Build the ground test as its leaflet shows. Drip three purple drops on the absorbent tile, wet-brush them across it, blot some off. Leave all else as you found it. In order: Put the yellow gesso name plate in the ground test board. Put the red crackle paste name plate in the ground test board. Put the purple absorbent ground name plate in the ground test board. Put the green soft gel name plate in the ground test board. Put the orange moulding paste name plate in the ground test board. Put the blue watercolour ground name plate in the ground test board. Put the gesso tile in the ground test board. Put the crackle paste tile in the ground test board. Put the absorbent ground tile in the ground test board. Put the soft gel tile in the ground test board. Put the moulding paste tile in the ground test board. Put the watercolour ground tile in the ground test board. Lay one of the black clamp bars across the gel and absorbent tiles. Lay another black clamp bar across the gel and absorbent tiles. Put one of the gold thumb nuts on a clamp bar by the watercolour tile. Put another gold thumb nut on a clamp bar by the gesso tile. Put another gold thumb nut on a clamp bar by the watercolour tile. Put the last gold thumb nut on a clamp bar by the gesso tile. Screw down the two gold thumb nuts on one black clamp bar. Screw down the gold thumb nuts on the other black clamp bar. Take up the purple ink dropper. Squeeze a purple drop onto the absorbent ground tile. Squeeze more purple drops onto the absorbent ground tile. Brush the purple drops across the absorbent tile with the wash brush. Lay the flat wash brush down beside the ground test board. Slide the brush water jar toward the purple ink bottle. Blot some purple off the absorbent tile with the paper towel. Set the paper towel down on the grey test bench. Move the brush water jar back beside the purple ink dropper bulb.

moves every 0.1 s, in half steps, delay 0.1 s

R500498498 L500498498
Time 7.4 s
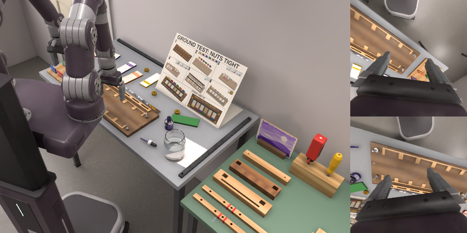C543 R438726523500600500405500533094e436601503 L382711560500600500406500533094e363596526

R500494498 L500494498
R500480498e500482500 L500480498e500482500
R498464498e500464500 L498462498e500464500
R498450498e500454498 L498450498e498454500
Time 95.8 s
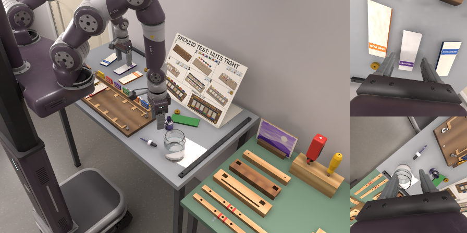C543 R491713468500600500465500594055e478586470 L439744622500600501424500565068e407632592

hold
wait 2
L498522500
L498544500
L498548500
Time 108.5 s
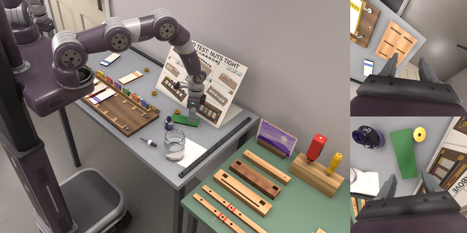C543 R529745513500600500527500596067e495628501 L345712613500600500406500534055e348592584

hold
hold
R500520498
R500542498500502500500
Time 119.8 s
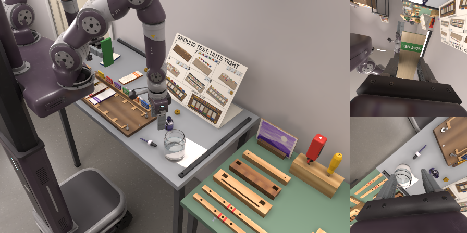C543 R491712469500600500465500594066e479586470 L433689555571500429571500571049e383622584

L507508507504496502500
L525522518507490507500
L543540536513480513500e518504506
Re502500500 L555558557518472524500e525498514
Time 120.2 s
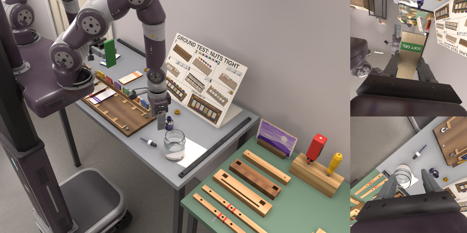C543 R491712469500600500465500594066e479586470 L437692557574505433567499574049e384622584

Re498500500 L556572577523466534500e527490518
Re496500502 L543576588528464543500e525476516
Re498502500 L522572594532466551500e521460514
Re498500500 L498564592531470559500e521446510
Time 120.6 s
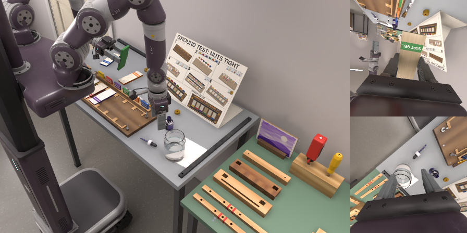C543 R492712469500600500465500594066e479586470 L448707574582535454549500587049e389621588

Re498502500 L473556582530474567500e524436506
Re496500500 L450544570528478569500e524432500
Re496500500 L426532568522464568500e517432493
Re496500500 L398522569516438570500e505438486
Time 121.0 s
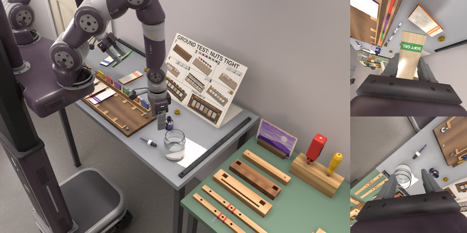C543 R491712469500600500465500594066e478586470 L441718591562576480531500595049e394609590

Re496500500 L379514558506420565500e498448482
Re496500502 L371508533499418558500e495460486
L379502510492422551500e497470492
Re504500500 L395496489486428541500e496476496
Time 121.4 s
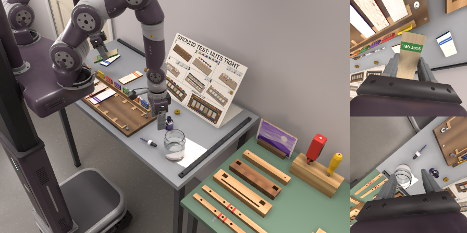C543 R491712469500600500465500594066e477586470 L417721601526596506476500597049e393599588

Re500500500 L417492481487440529500e496482500
Re496500500 L436492476488452521500e496486500
L452492478491462515500e494490497
L466494481493474509500
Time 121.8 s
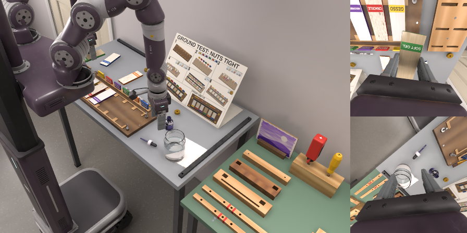C543 R491712469500600500465500594066e478586470 L401720597505600503439500579049e392594587

Re498500500 L477494486495482506500e487498487
Re502500500 L487496491498488504500e485500483
L491498493498494502500e489502487
L494498495498496500500e492500495
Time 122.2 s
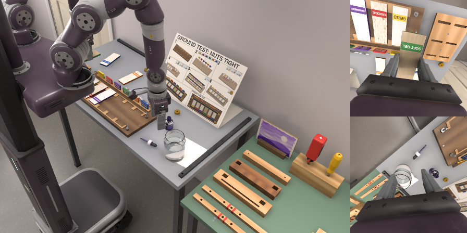C543 R491712469500600500465500594066e477586470 L397720594500600501430499571049e390594585

Re500500500 L496498498498498500500e496500498
hold
hold
hold
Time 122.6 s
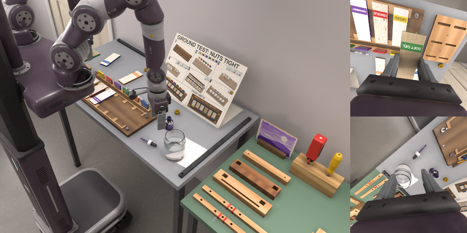C543 R491712469500600500465500594066e477586470 L397719594500600501429500570049e389594584

L510506481
Re502500500 L524514460e525514470
Re504500500 L540522435e533522447
Re504500500 L551526418e538528429
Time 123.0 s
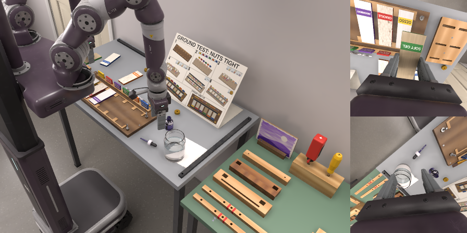C543 R491712469500600500465500594066e477586470 L401722589500600500429500570049e392595582

Re504500500 L558530407e537534417
Re504500500 L565532403e534538409
L565532401e542538413
Re502500500 L565532399e545536418
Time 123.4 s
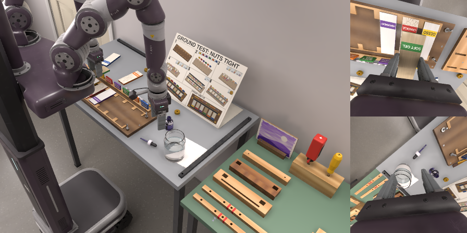C543 R492712469500600500465500594066e478586470 L414729569500600501429499570049e401602566

L565534399e545538418
L563534401
L556538410
L545540426
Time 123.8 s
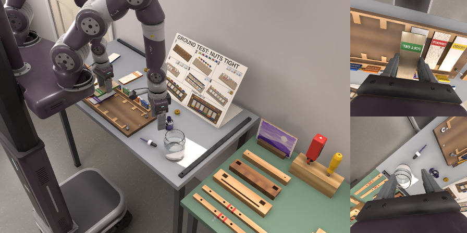C543 R491712469500600500465500594066e478586470 L427737548500600501429499570049e410611548

L526540454
L510536481
L500522496
hold
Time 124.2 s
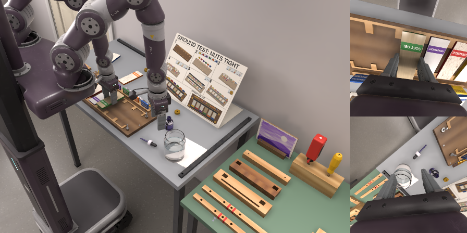C543 R491712469500600500465500594066e478586470 L432745540500600500429500570049e415620540

hold
L498498500
hold
hold
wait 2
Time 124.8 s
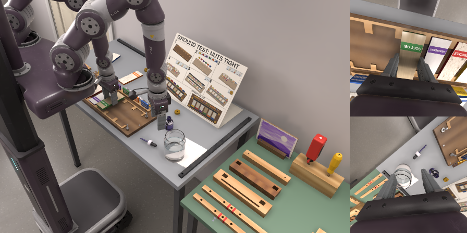C543 R491712469500600500465500594066e478586470 L433745540501600500429500570049e416621540

hold
L496498502
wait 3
L498500500
L498506500
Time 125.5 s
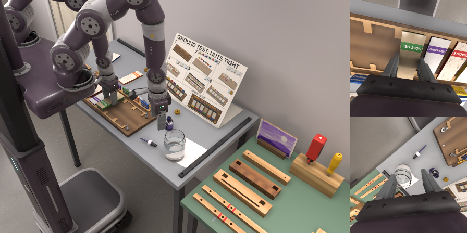C543 R491712469500600500465500594066e478586470 L432745540501600500429500570049e416620540

L498510502
L498510502500498500500
L498508500
L498510500
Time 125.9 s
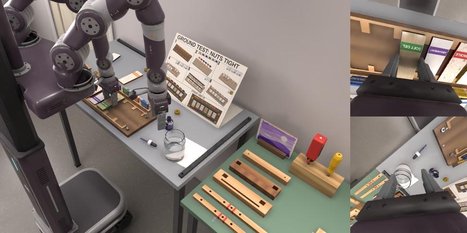C543 R491712469500600500465500594066e478586470 L432748540500600500428500570049e416622540

L498510500
L496498500
L496496500
hold
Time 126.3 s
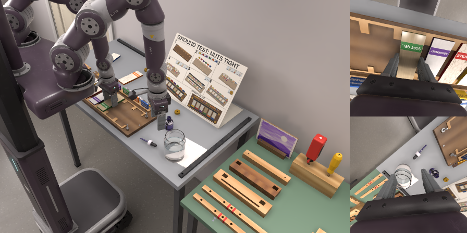C543 R491712468500600500465500594066e478586470 L432748540501600500428500570049e416623540

hold
hold
hold
hold
hold
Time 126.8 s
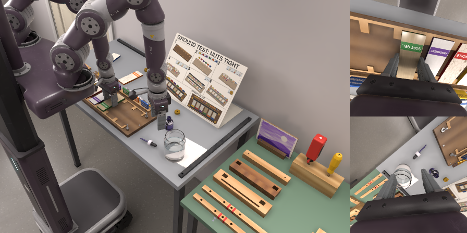C543 R491712469500600500465500594066e478586470 L432748540500600500428500570049e416623540

L500500500
L500502500
L498502500
L500502498
hold
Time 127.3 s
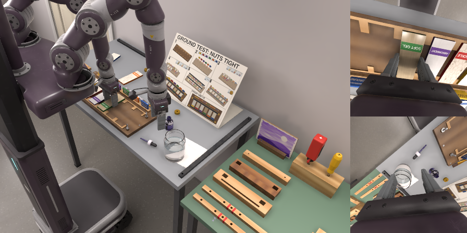C543 R491712469500600500465500594066e478586470 L433749540501600500428500570049e417624540

L500502500
L500500500500500500500
L498500500
hold
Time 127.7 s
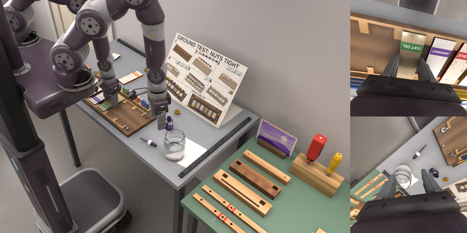C543 R491712469500600500465500594066e478586470 L433749540500600500429500570049e417624540

L498500502
hold
hold
L498498500500500500510
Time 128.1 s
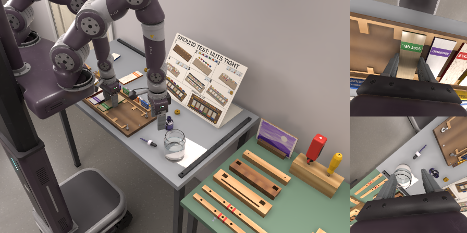C543 R491712469500600500465500594066e478586470 L433749540500600500429500570049e417624540

L498498500500500500506
hold
hold
L496492500
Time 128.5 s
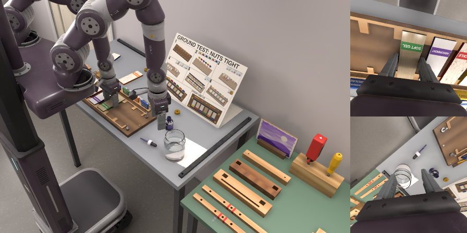C543 R491712469500600500465500594066e478586470 L433749540500600500429500570055e417624540

L496472502
L499452512
L507442539
L514448571500500500503
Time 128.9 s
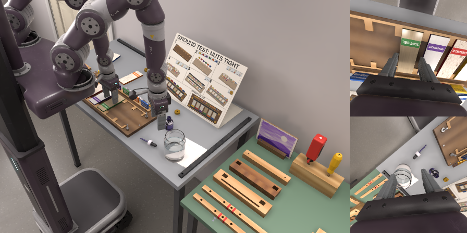C543 R491712469500600500465500594066e478586470 L433742542500600500429500570055e415619541

L521468602
L526490623500502500504
L529502631500504500500
L529506631502506500504
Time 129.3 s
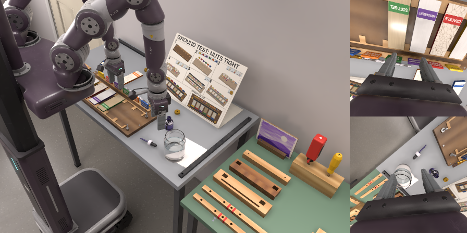C543 R491712469500600500465500594066e478586470 L438737564500600499430501571062e414614556

L533508629
L535510624502504498500
L535512609
L529514587
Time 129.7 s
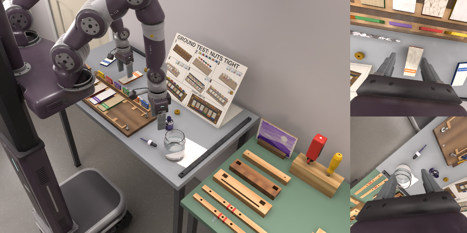C543 R491712469500600500465500594066e478586470 L446739590501600499432501573066e413621572

L514524549
L504530520502500500503
L498520504
hold
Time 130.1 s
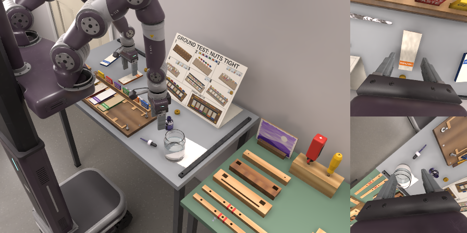C543 R491712469500600500465500594066e478586470 L449744599500600499432500573069e414630579

hold
hold
hold
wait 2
L500520500
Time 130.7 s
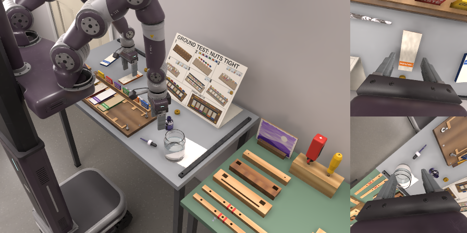C543 R491712469500600500465500594066e478586470 L449744599500600500432500573069e414630579

L502542502
L500548502502500498500
L498538500
L498520498
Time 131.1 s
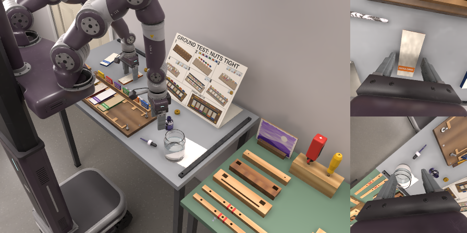C543 R491712469500600500465500594066e478586470 L450753600500600500432500573069e415637579

L498504500500500500460
L498498500500500500460
L498498500500500500460
hold
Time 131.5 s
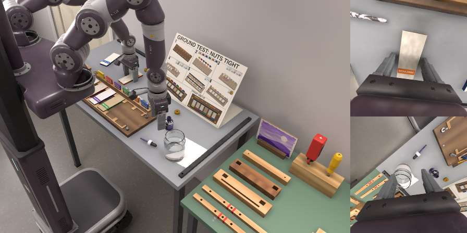C543 R491712469500600500465500594066e478586470 L450754599500600501432500573069e416640579

hold
L496498502500500500460
L496498502500500500490
L498498500500500498490
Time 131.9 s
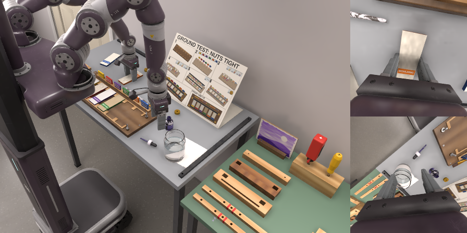C543 R491712469500600500465500594066e478586470 L450754600500600501432500573049e416640579

L498494500500500498490
L498476500
L496456496500504500500
L494442481500520502500
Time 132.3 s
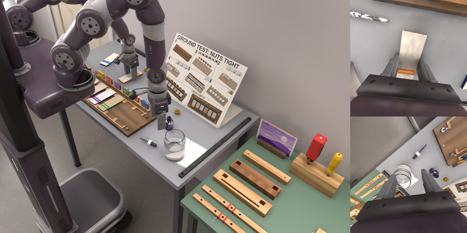C543 R491712469500600500465500594066e478586470 L450751600501600501432500574049e415638579

L491436465500538502500
L488442451500556502500
L485454439498570502500
L486464435498576502500
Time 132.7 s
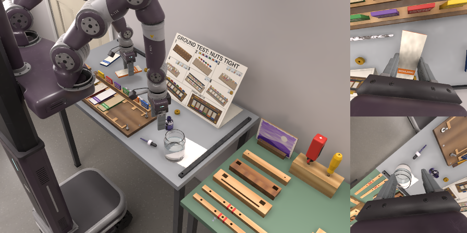C543 R491712469500600500465500594066e478586470 L448739592501600501459499591049e414625574

L487468437500576500500
L489474437500576500500
L491480437498576502500
L493488437498576502500
